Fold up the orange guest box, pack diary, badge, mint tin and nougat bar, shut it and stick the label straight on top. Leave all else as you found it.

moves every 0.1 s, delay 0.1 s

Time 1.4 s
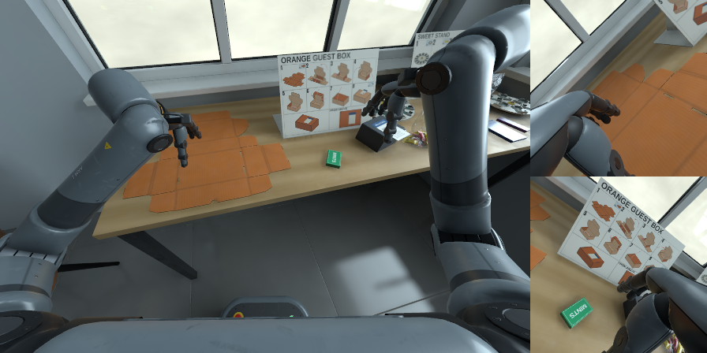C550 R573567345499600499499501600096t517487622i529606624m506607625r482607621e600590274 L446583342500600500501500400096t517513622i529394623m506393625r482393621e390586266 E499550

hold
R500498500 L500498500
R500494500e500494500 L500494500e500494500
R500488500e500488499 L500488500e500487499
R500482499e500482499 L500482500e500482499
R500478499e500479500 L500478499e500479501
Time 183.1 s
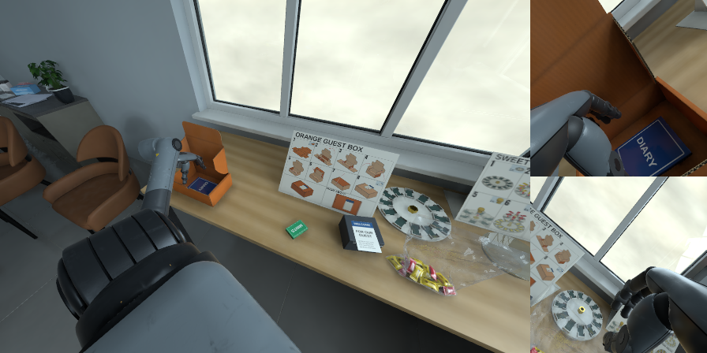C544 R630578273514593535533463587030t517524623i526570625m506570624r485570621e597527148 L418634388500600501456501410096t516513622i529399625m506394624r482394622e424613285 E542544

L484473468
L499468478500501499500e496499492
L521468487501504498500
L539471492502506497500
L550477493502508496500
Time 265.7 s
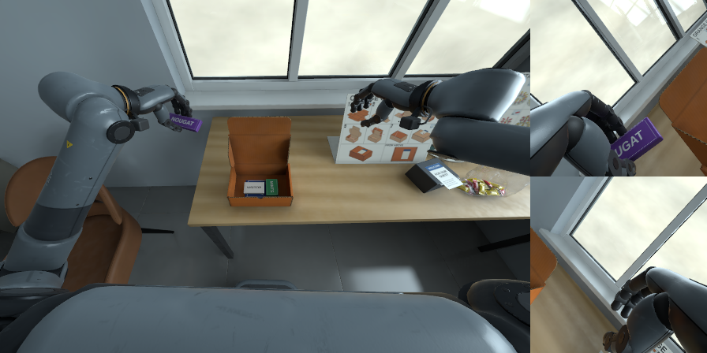C555 R566574349488593535468463587030t517524623i526570625m506570624r485570621e623522233 L442583348512595530468532411031t516482624i525434625m506434625r486435621e390596248 E501555

L508546475492491502500
L508547474492491502500
L508547475491491502500
L510545476491491502500
L517542476492491502500
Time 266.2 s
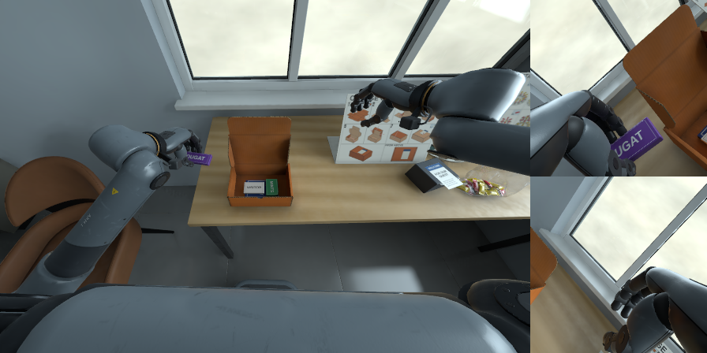C555 R566574349488593535468463587030t517524623i526570625m506570624r485570621e623522233 L446608334505599516484517403031t516482624i525434625m506434625r486435621e393602234 E501555

L524539478492492502500
L533533481492493501500
L541527484493494501500
L546521489495495501500
L549516495496496501500
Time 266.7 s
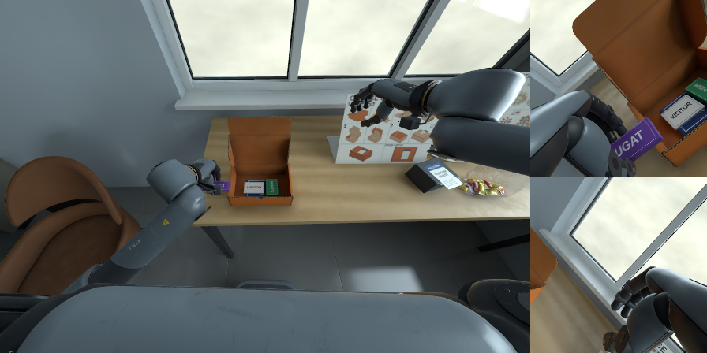C555 R566574349488593535468463587030t517524623i526570625m506570624r485570621e623522233 L462625324501600505496505400031t516482624i525434625m506434625r486435621e404610237 E501555

L549511501497497501500
L545507509
L533506522499500500500
L520507534
L508512540
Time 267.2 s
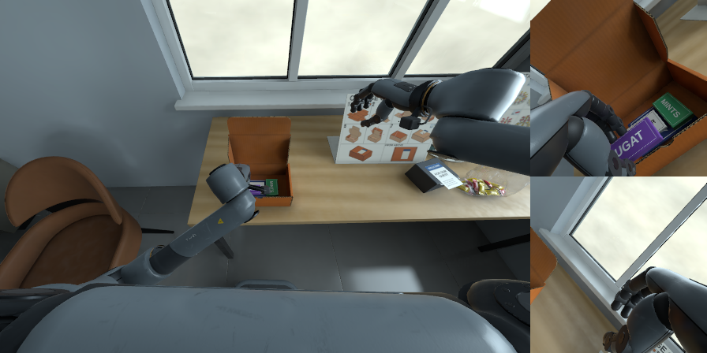C555 R566574349488593535468463587030t517524623i526570625m506570624r485570621e622522233 L484630330499600501500501400031t516482624i525434625m506434625r486435621e420615254 E501555

L500519539500500499500
L497533527
L496542513e496500495
L497538504e495501493
L498526500
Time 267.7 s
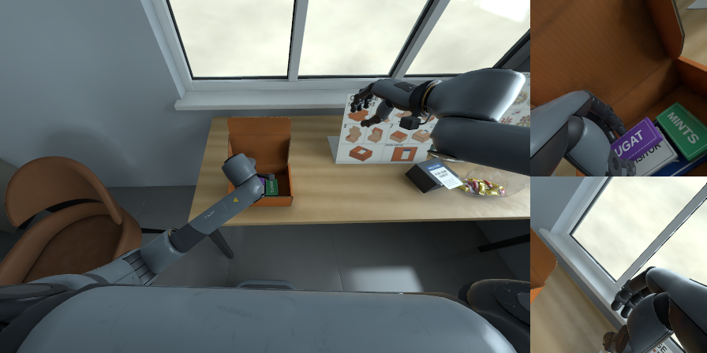C555 R566574349488593535468463587030t517524623i526570625m506570624r485570621e623522233 L485646344499600500500500400031t516482624i525434625m506434625r486435621e422615257 E501555

L498516500
L499510500
hold
hold
L499500500
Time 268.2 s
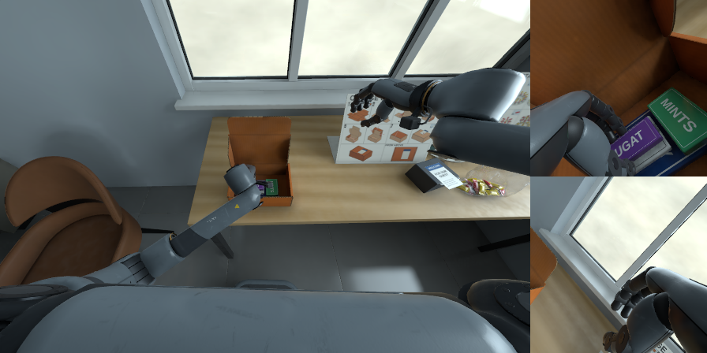C555 R566574349488593535468463587030t517524623i526570625m506570624r485570621e623522233 L485652344500600501500501400031t516482624i525434625m506434625r486435621e421615256 E501555

hold
L500500500
L500501500
L500502500
L500500500
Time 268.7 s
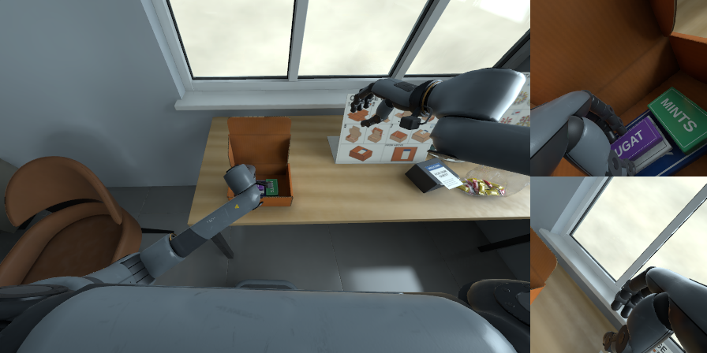C555 R566574349488593535468463587030t517524623i526570625m506570624r485570621e623522233 L485652344500600501500501400031t516482624i525434625m506434625r486435621e421615256 E501555

hold
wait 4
Rt500498500i500501500m500501500r500502500 Lt501486498
Rt500493500i501506500m500507500r499507500 Lt500493499i500503499m500503499r500501500
Rt500487500i501512500m500512500r499512500 Lt500501500i500499500m500499500r500499500
Rt500487500i501513500m500514500r499513500
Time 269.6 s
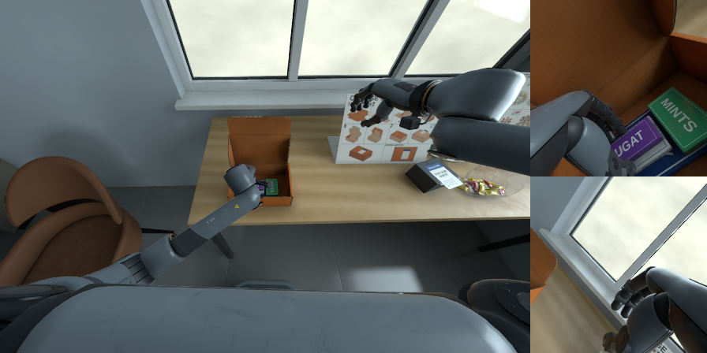C555 R566574349488593535468463587037t517520623i526574625m506574624r485574621e623522233 L485652344500600501500501400032t516482624i525434625m506434625r486435621e421615256 E501555

Rm500509500 Lt500501500i500498500m500498500r500498500
Lt500502500i500497500m500498500r500497500
Lt500503500i500496500m500496500r500496500
Lt500507500i501487500m500489500r499488500
Li501487500m500488500r499488500
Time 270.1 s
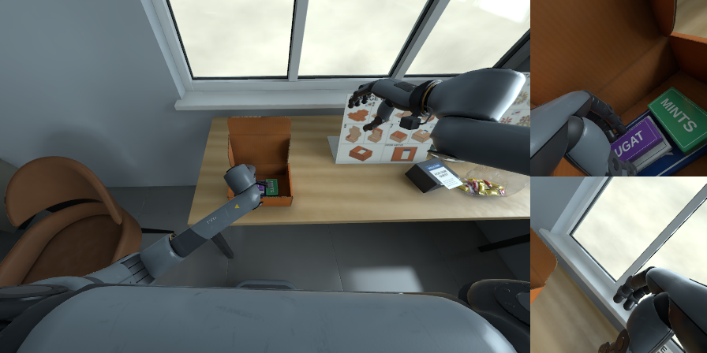C555 R566574349488593535468463587059t517509623i527585625m506585624r484585621e623522233 L485652344500600501500501400039t516486624i526430625m506430625r485430621e421615256 E501555

Lt500502500i501491500r499490500
Lt501499500
Lt501498500
hold
R498505503499497499500 Lt500499500
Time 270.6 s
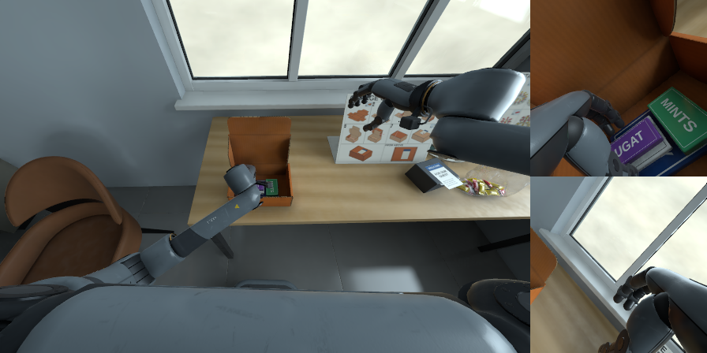C555 R566574349488593535468463587059t517509623i527585625m506585624r484585621e623522233 L485652344500600501500501400053t517488624i527419625m506419625r484419621e421615256 E501555

R494513507497492499500
R489524514495487498500 L500496500
R485534520493482497500 L500491500
R482540522492478496500 L501476498
R481540522492477496500 L502458495
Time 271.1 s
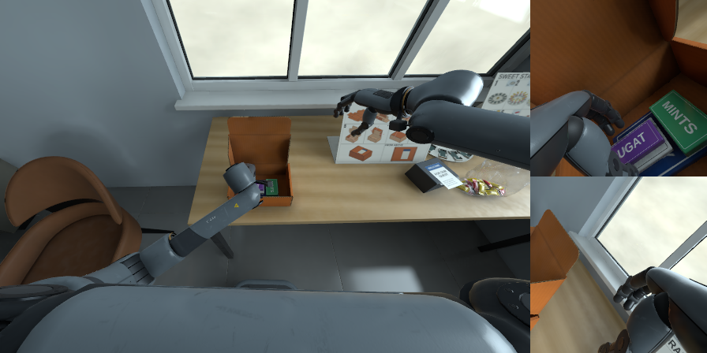C555 R559588356484596521444473578059t517509623i527585625m506585624r484585621e625536250 L485647344500600501500501400052t517488624i527419625m506419625r484419621e421615256 E501555

R480541521491476496500 L505446494501500500500
R481540520492477496500 L508444495502500500500
R480540521492477496500 L510443497503500500500e511494523
R480541522492477496500 L512443498503500501500e513492527
R480541522492477496500 L512444500503500501500e518490529
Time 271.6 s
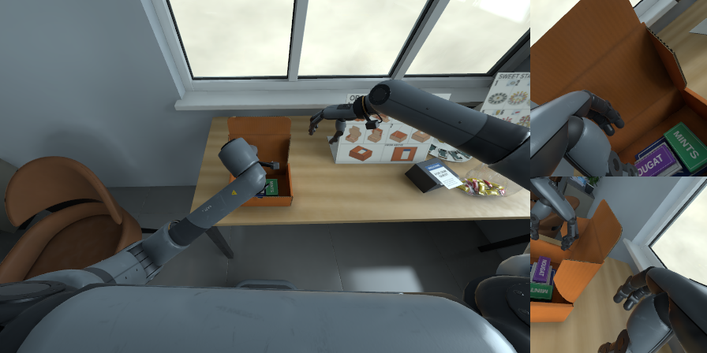C555 R547613368487599496411490545059t517509623i527585625m506585624r484585621e612556277 L490614341500600506500506400052t517488624i527419625m506419625r484419621e426613265 E501555

R480542522492477495500 L512443501503500500500e521488531
R482535518493481496500 L511451501503500500500
R487526513495486497500 L508464502
R491520511497489497500 L506472503501500500500
R492518511497490498500 L506475503501500500500
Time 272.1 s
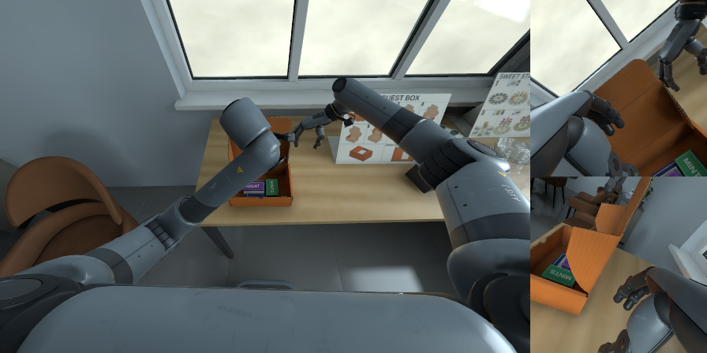C555 R540628375495598482402498518059t517509623i527585625m506585624r484585621e585565298 L495594343500600510501510400052t517488624i527419625m506419625r484419621e436607279 E501555

R486520508497492498500 L507473505501500500500
R472526502498496498500 L509466513502500500500e513479527
R461529498500499499500 L511464522e507468534
R459528496 L512471534e506467531
R463523496 L510481541
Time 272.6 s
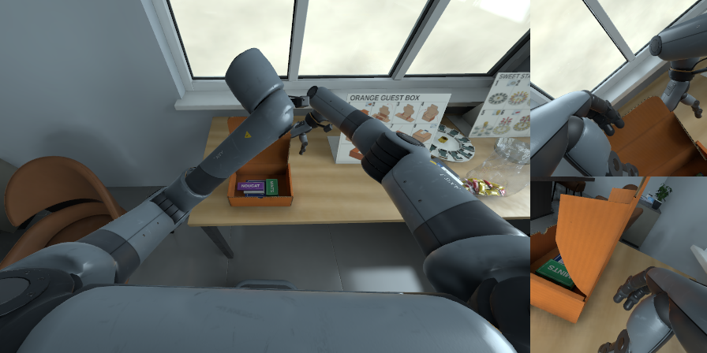C555 R524642376498598479400500510059t517509623i527585625m506585624r484585621e561568304 L500577353500599512501512401052t517488624i527419625m506419625r484419621e442594293 E501555

R472516497 L508490538
R482508499e476502499 L505495528
R492503499e486501499 L503498513
Re496501499 L501499503
hold
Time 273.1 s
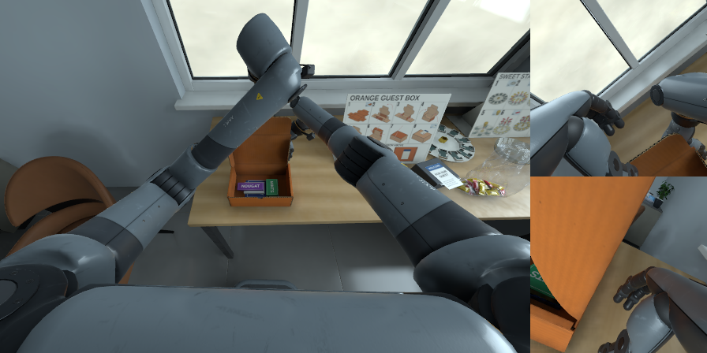C555 R516647375498598479401500510059t517509623i527585625m506585624r484585621e551570303 L503574365500599511500511401052t517488624i527419625m506419625r484419621e445588298 E501555

hold
hold
hold
L499501500
R500499500
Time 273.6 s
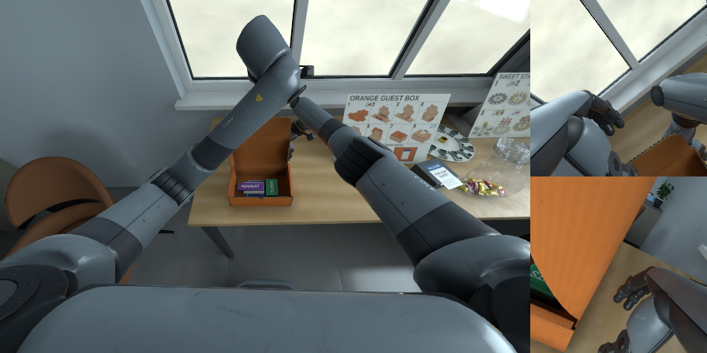C555 R516647375498598479401500510059t517509623i527585625m506585624r484585621e551570303 L502574365500599512501512401052t517488624i527419625m506419625r484419621e444588298 E501555

hold
hold
R493503498e502504499 L500511499t500499500i500501500m500501500r500501500
R486506495e508509498 L500521499t500494500i499506500m500507500r501507500
R484506491e522514496 L500526499t500488500i499512500m500512500r501512500
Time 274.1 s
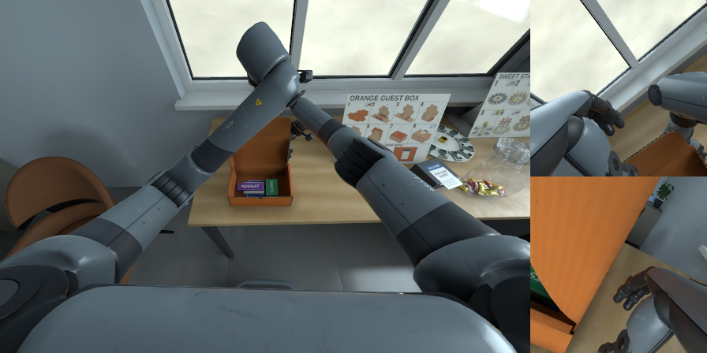C555 R513648374498598480401500510059t517509623i527585625m506585624r484585621e552571303 L502579365500599512501512401050t517487624i527420625m506421625r484420621e443590296 E501555

R485504489 L500526499t500488500i499512500m500512500r501512500
R491503489 L500522499t500491500i499507500m500505500r500505500
R496501491 L500516499i500504500m500504500r500504500
R498500495 L500510500t500499499i500503499
R499500497 L500505500t500495498i500505498m500504499
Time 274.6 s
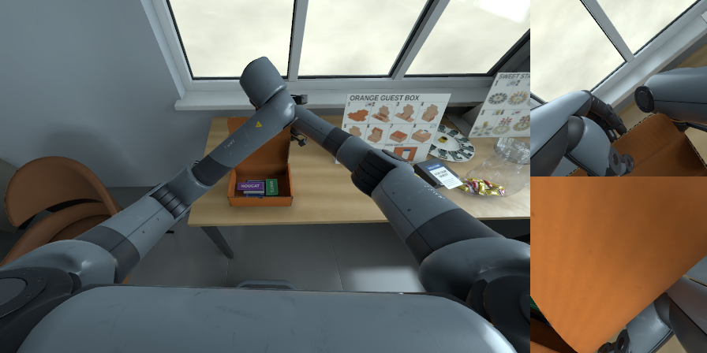C555 R508649369498598480401500510059t517509623i527585625m506585624r484585621e562576300 L502589365500599512501512401026t517474624i525432625m506432625r486432621e441595292 E501555

L500502500t500499500i500501500m500501500
hold
Li500498501m500499500
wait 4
L500499499
hold
hold
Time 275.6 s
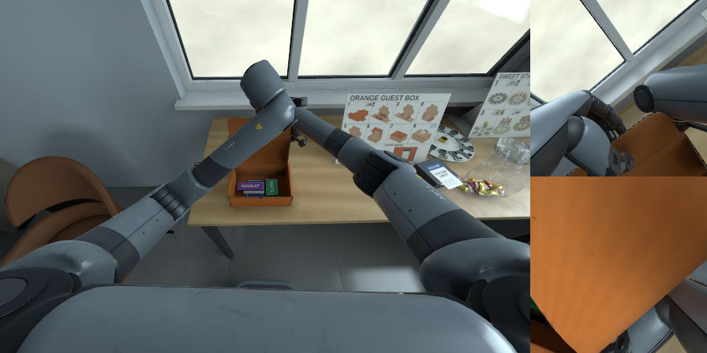C555 R508649369498598479401500510059t517509623i527585625m506585624r484585621e563577300 L502590364500599512501512401024t517473624i525433625m506433624r486433621e441595292 E501555

hold
Lt500494500i499506500m500505500r500505500
hold
L500500500t500494500i499506500r500506500
Lt500494500i499507500m500505500r501506500
Li499506499m500505500r500506500
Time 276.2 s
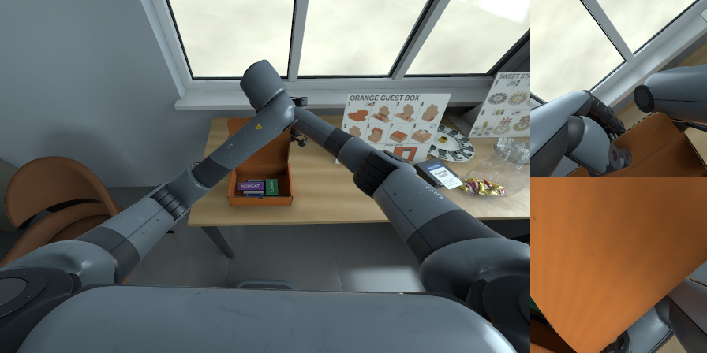C555 R508649369498598479401500510059t517509623i527585625m506585624r484585621e563577300 L502590364500599512501512401011t517467624i525440625m506438624r486439621e441595292 E501555

Lt500499499i499507499m500505500r501506500
Lt500500499i499506499m500505500r501506500
Lm500505500r500505500
Lm500505500
Lt500497500i500501500m500500499r500504499
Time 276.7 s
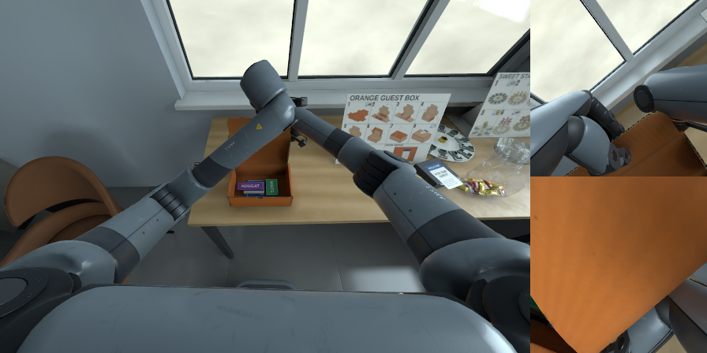C555 R508649369498598479401500510059t517509623i527585625m506585624r484585621e563577300 L502590364500599512501512401003t517467623i524448624m506446625r487448621e441595292 E501555

Lt501486495i500506497m500502498
Lt503475490i499512494m500504497
Lt504471487i499515493m500506497r500505498
Li499514493
L500499498506500500500i499515493m500505498r500506497
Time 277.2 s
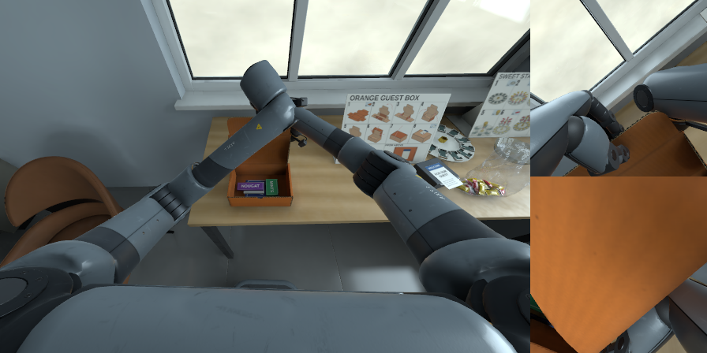C555 R508649369498598479401500510059t517509623i527585625m506585624r484585621e563577300 L502590364500599512500512401000t516463622i524450624m506448623r487449621e441596292 E501555

L500500494514500500500
L500501490519499500500
L500502490520499500500
L500503493520500500500
R501500500 L500505495519500500500
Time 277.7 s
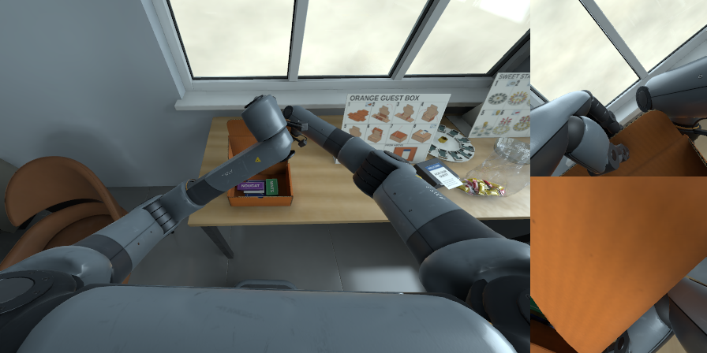C555 R508649369498598479401500510059t517509623i527585625m506585624r484585621e563577300 L502590362500589546501546411000t516462622i524449624m506448623r487448621e432602284 E501555

L500506496519500500500i499516492m500506496e481506487
L500507496518500500500e481504488
L500509497518500500500
L500511499517499500500
L500513499516499500500
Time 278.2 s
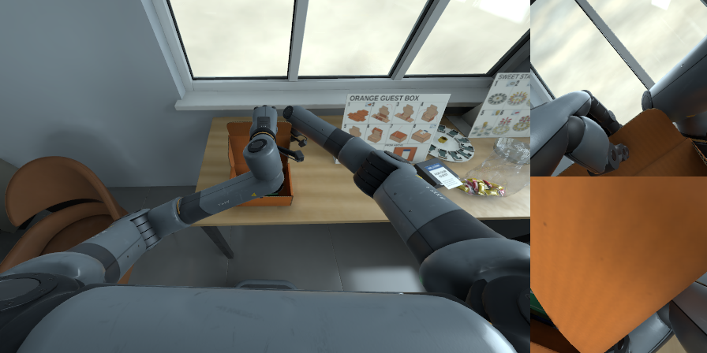C555 R508649369498598480401500510059t517509623i527585625m506585624r484585621e563577301 L502591360500568573501573432000t516462622i524448624m506447623r487447622e423604278 E501555

L500515500514500500500t505475489m500508496
L500517498511500500500
L500517495507500500500
L500517490504500500500t505477490i499518491r501508496
L500517487e496503492
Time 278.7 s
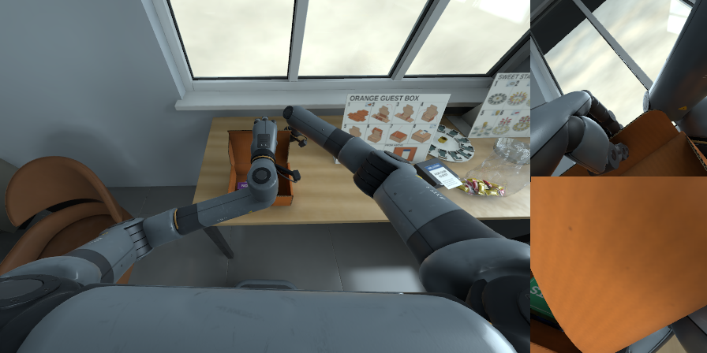C555 R508649369498598480401500510059t517509623i527585625m506585624r484585621e563577301 L502596356500555584500584445000t517462622i524448624m506448623r487448621e419606273 E501555

L500516485499499500500e497504492
L500516486497499500500e499505492
L500513491t504474488i499516492m500506497r500504498
L500510497
hold
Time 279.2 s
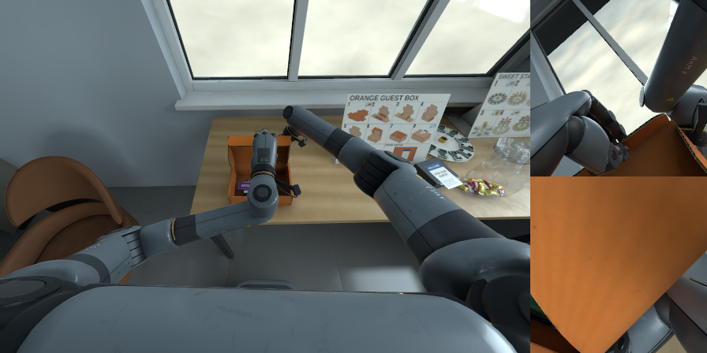C555 R508648369498598480401500510059t517509623i527585625m506585624r484585621e563577301 L503599350500555583500583445000t517463623i524449624m506448622r487449620e418607270 E501555

hold
L500508502495500500500t503480492i499512494m500505498r500503499
L500508500493500500500t501493498i500504498m500502499r500501500
L500510499490500500500t500501500i500499500m500499500r500499500
L500513500487499500500t500501500r500499500
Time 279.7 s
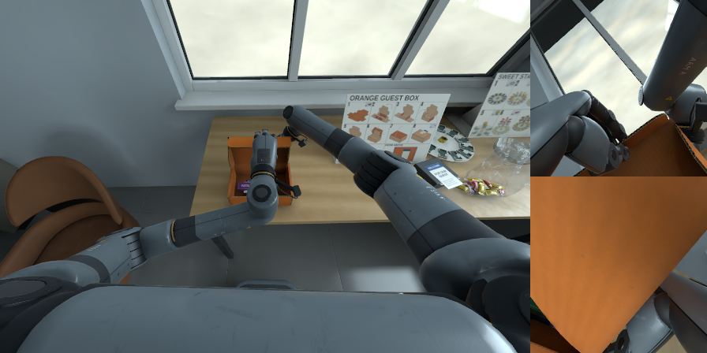C555 R508648369498598480401500510059t517509623i527585625m506585624r484585621e563577301 L502600348500562578500578438004t516466623i524446624m506445623r487447621e418608269 E501555

L500515500485499500500t500501500i500499500m500499500r500499499
R500499502 L500516500484500500500t500500499i500500499m500500499r500499499
R501488503 L500518500484500500500t500501499i501495500m500497500r499494499
R501475505 L500518501485500500500t501505498i501487499m500491500r499486500
R501462506 L500517503486499500500t501509498i502482498m500487499r498482500e506501502
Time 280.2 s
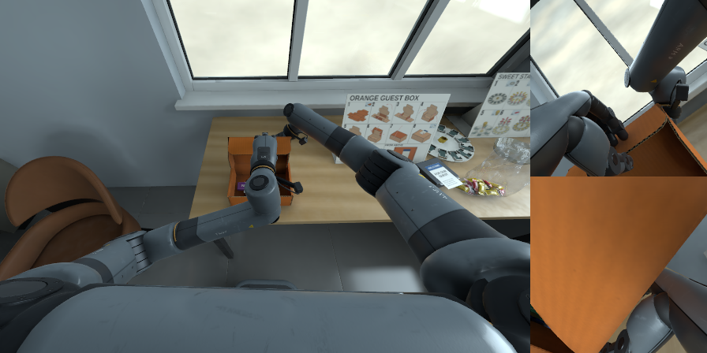C555 R509643370498598480401500510059t517509623i527585625m506585624r484585621e566575301 L503605347500577564500564423024t516476624i525437625m506436624r486440620e421610268 E501555

R500453505 L500515503488499500500t501513498i502479497m500484499r498482501
R500449502 L500510502491500500500t500509500i502482498m500484499
R500448498 L500509500493500500500t500503501i501488499m500488500
R500457495e516484501 L500509500495500500500i500502501m500494501
R500470494e514487499 L500509500t500498501i499507502m500500502
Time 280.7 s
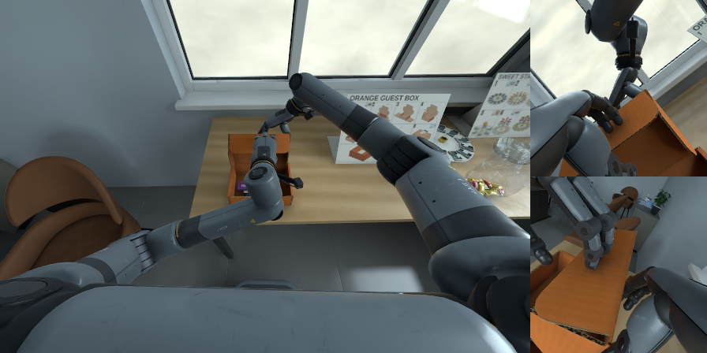C555 R508615369498598480401500510059t517509623i527585625m506585624r484585621e575566302 L502609346500585553501553415055t517485623i527415623m506413623r485421621e423611269 E501555

R500484491500500500500 L500512497499500500500i499508502m500503502
R500494488500499500500 L500517494501500501500i499509501m500506502
R500499485501499500500 L500522491503500501500i499509501m500507502
R500501483502498500500 L500527491505500501500i499508501m500507502
R500504481502498500500 L500530490505499501500i499507501m500506502
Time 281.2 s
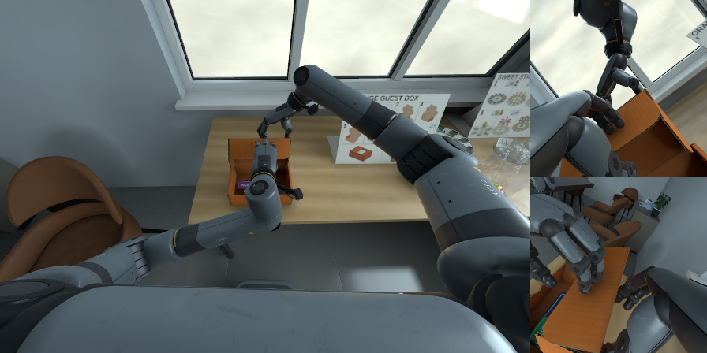C555 R509612363499599483400500509059t517509623i527585625m506585624r484585621e584566299 L503613341501578562501562422046t517484624i526423625m506420624r485422621e420612264 E501555

R500506482501498500500 L499530491504499501500m500504502
R500505489 L499520496502500501500m500502501
Li500499500m500499501
R499501500500499500500 Li500497500
Li500496500m500497501
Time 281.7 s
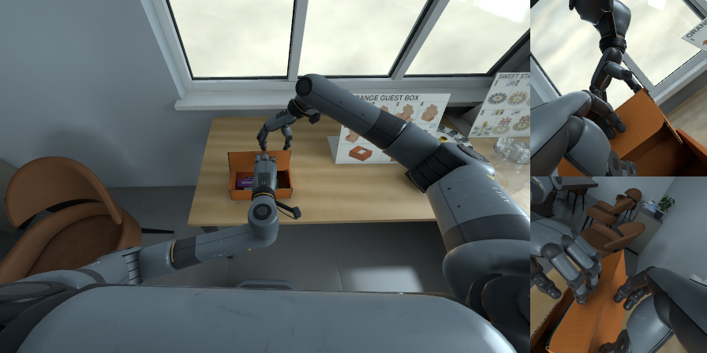C555 R508613357499599485400500508059t517509623i527584625m506585624r484585621e588568296 L503619337500574567500567426042t517484624i526427625m506425625r485422621e418613260 E501555

R500502500 L499504502i500496500
R500504500501497500500 L499507498499498500500i500496500m500496501
R501508500503495500500 L500511494500496500500i500496500m500496500
R501514499503496500500 L500516491501497500500i500497500e502502496
R500518499503498500500 L500521489502499500500
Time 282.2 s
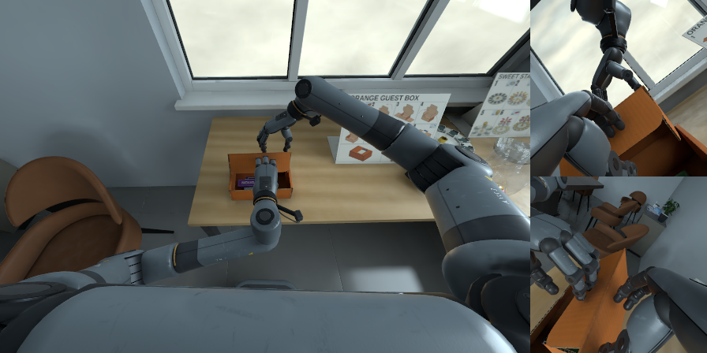C555 R508616357499599488400500503059t517509623i527585625m506585624r484585621e588569296 L503623334498573568503568427046t517484624i526422625m506421625r485422621e419614258 E501555

R499519500 L500523490502500500500m500500499
R500519500502499499500 L499524492503500500500m500501500
R501516500 L499523494
R500513499501499500500 L499520496501499501500i500500499m500501500
R500509499 L499515498
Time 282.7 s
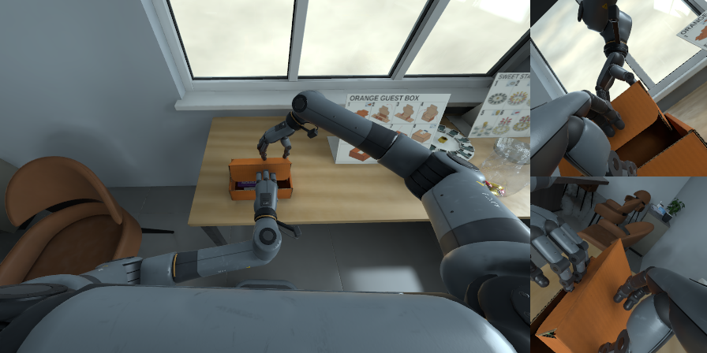C555 R508625357500600491400500501059t517509623i527585625m506585624r484585621e587573294 L503633329498570572502572431046t517484624i526422625m506422625r485422621e418614254 E501555

R500505499501500500500e503499499 L499510500500499500500i500500499
R500502499
L499503502i500500501
hold
hold
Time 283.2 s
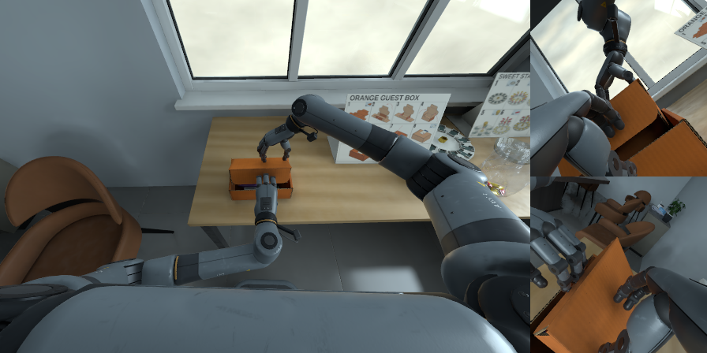C555 R508626356500600492400500501059t517509623i527585625m506585624r484585621e588572294 L503635328498569572503572431045t517484624i526423624m506423624r485422621e418615254 E501555

hold
hold
R500501501i500500499
Li500498501
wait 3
Ri500500501 Li500498500
R500501500 L499503501
R500503498501499500500 L499506501
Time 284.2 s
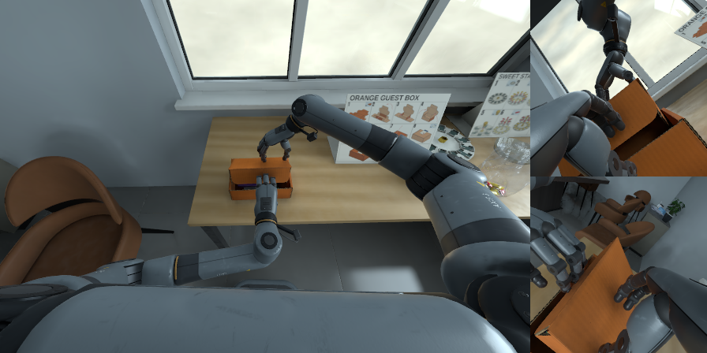C555 R508626356500600492400500501059t517509623i527585625m506585624r484585621e588572294 L503636328498569572503572431045t517484624i526423625m506422624r485422621e418615254 E501555

R500505497 L500509500
R500506495501499500500 L500510499i500498500
R500506494 L500511499
R500505492501499499500 L500510498
R500505492 L500509497e499499502
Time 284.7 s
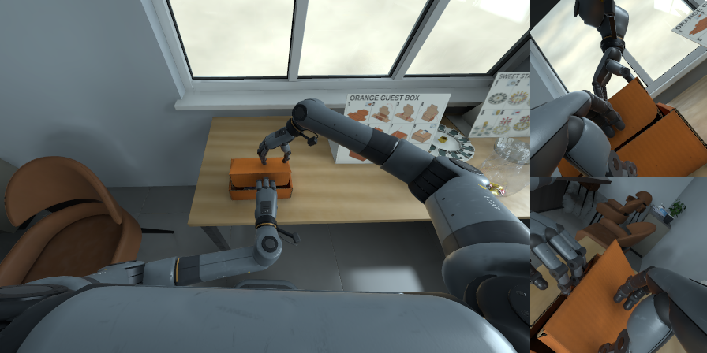C555 R508629353500600494400500500059t517509623i527585625m506585624r484585621e590574292 L503641327497569572503572431045t517484624i526423625m506423624r485422621e419615252 E501555

R500506492501499500500 L499507498i500498500e499499502
R501505492 L499503497
R501504491 L500499492i500497500
R500505491501499499500 L498494487m500498501
R500506489 L493489483i500499500m500499500
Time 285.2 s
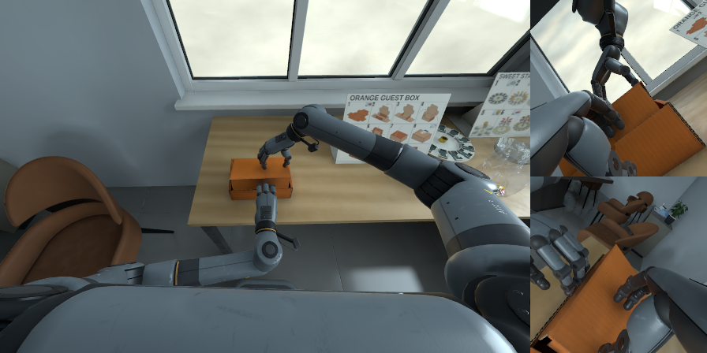C555 R509631349500600496400500499060t517509623i527585625m506585624r484585621e593575290 L502640322497569572503572431046t517484624i527420625m506422625r485422621e418615251 E501555

R500508488501499500500 L485483482i500502500
R500510489502499500500 L474476485
R500512490502499500500 L463470491e462480492
R500512492502499500500 L454467497e455472494
R500512493 L450466504e453465493
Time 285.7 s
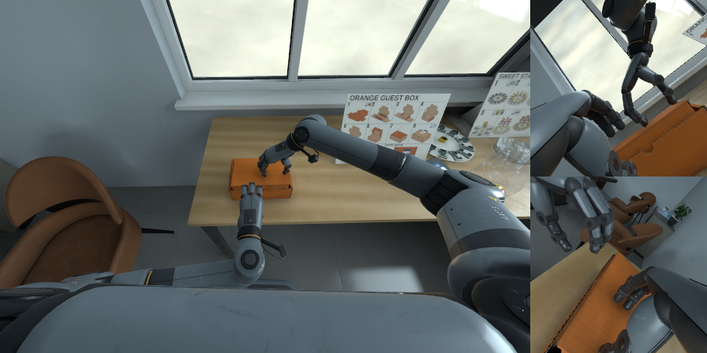C555 R509637344500600499400500498060t517509623i527585625m506585624r484585621e596577286 L484625317498570572503572430045t517484624i526422625m506422624r485422621e401607246 E501555

R500509496501499499500i500499500 L452467510e456461494
R500507498 L457471513e463459496
R500506499 L467480512e473466497
R501505499 L478488509
L490495505
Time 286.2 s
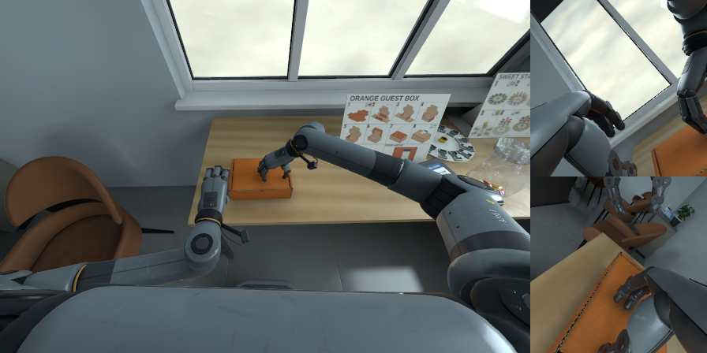C555 R509640343500600500400500497059t517509623i527584625m506585624r484585621e596579285 L466614322498570572503572430045t517484624i526422625m506422624r485422621e383588244 E501555

R501502500
R501502500500500500500
hold
Rm500500501
hold
R500499500t500506501i500496500m500496501r500496500 L494499508497503501500r500503500
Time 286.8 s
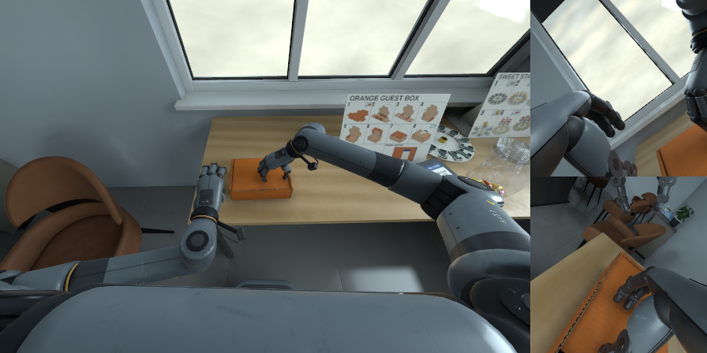C555 R509640343500600500400500497059t517509623i527584625m506585624r484585621e596579285 L466614322497569572503572431045t517484624i526422625m506422624r485422621e383587244 E501555

R500494500t500511500i499490500m500490500r501490500 L478495525491510502500t500495500i500503500m500501500
R501485501t500513500i499488500m500488500r501488500 L466490539486515502500t500499500i500501500r500501500
R504472501t500506500i499492500r501492500 L464486542484517502500t500496500i500502500r500501500
R513464501501504501500t500503500i500498500m500499500r500495500 L468479538485516502500t501490498i500506499m500504499
R527460502503513504500t500498500i500499500m500499500r500499500 L473469532488513502500t500500499i500501500m500500501
